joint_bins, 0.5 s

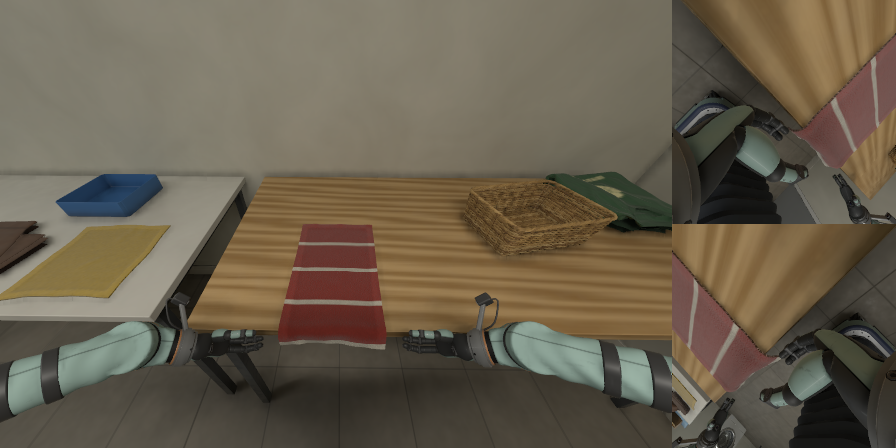R joints 37 81 -63 121 123 -22 109, 392 -163 40, 15 99 0, 17 -3 -98, 50, tips 13 8 104, 18 70 105, 3 70 105. L joints 27 80 -51 120 123 -29 110, 393 177 40, 15 -99 0, -17 -3 98, 50, tips 13 -8 104, 18 -71 106, 3 -70 105. Torso joints 211. Base. Head 0 30. Camera 170 0 544, 77 0 -64, 0 -100 0

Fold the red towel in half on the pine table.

120 113 118 119 93 156 115 158 128 128 128 128 128 128 128 128 128 116 112 124 119 101 150 107 159 128 128 128 128 128 128 128 128 128 128 128 128 128 128 128
